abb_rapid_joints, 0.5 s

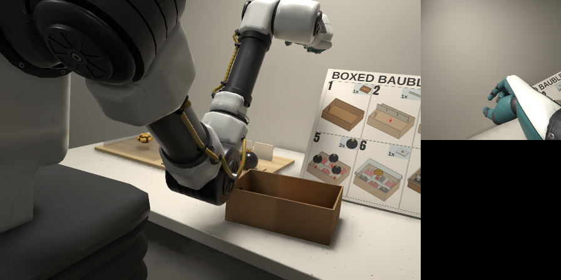R joints 48 -8 105 2 -66 57, 681 -139 329, 68 64 -37, 73 -62 28, 8, tips 15 30 124, 16 63 125, 6 44 74, -10 40 66, -22 39 60. Torso joints 289. Base. Camera -223 -422 315, 85 47 -25, 49 -87 5
MoveAbsJ [48.5,-7.9,105.2,1.9,-66.5,56.5], vmax, fine, tool0;
g_MoveTo 7.9;
Set_thumb [15.0,30.4,124.4];
Set_index [15.6,62.9,125.1];
Set_middle [6.1,43.7,74.5];
Set_ring [-9.9,40.4,65.9];
Set_little [-21.6,39.0,59.8];
Set_torso [289.4];
Set_base [0.0,0.0,0.0];

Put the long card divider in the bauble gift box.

MoveAbsJ [55.9,-12.2,80.2,4.1,-70.5,39.5], vmax, fine, tool0;
Set_thumb [15.4,30.5,124.3];
Set_index [15.4,63.5,125.1];
Set_middle [6.0,43.6,73.9];
Set_ring [-10.0,40.9,66.0];
Set_little [-21.4,39.1,59.8];
Set_base [0.1,0.0,0.0];
